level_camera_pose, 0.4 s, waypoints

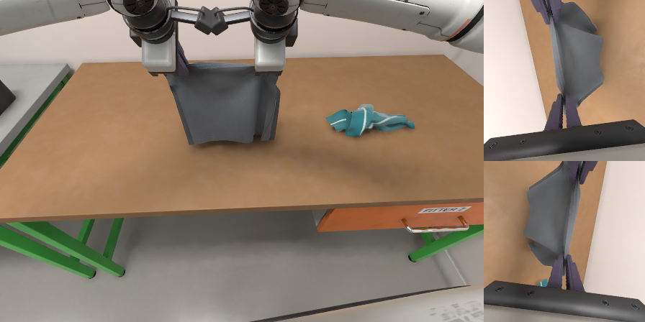R 46 270 492, 0 77 63, -1 -63 77, 8. L -137 269 489, -1 77 64, 1 64 -77, 8. Base. Head -9 52. Camera 1325, 0 78 62, 100 0 0
R511568373500577563499437577008 L466567372499577564501564423008 B500500500 E500500

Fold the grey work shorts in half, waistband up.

R505567380498577564497436577004 L459567378497577563504563423007 B473501480
